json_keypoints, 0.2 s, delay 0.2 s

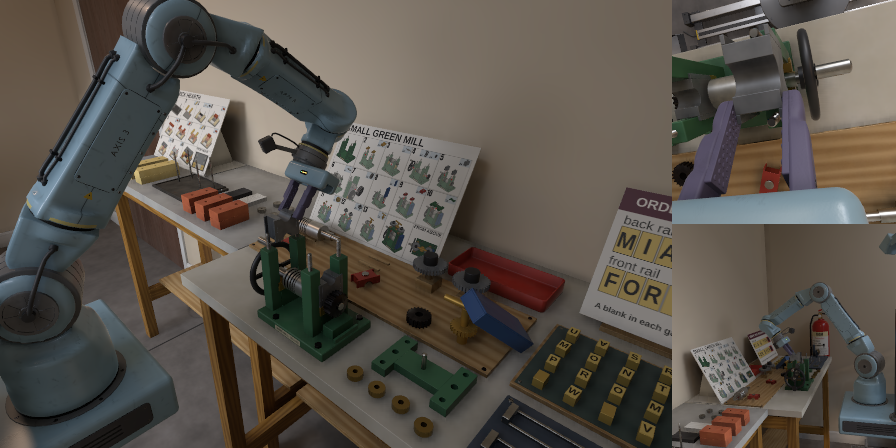R 460 -74 1055, -61 1 -79, 1 100 1, 31. Base. Camera 0 -670 1369, 64 64 -42, 71 -71 -1
{"arm": {"points": [533.6, -75.2, 1150.5, 460.3, -99.6, 1055.3, 460.6, -48.8, 1055.6]}, "base": [0.0, 0.0, 0.000]}

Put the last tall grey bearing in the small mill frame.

{"arm": {"points": [534.5, -75.1, 1141.1, 460.4, -84.4, 1046.6, 460.5, -64.1, 1046.7]}, "base": [0.1, 0.1, 0.000]}
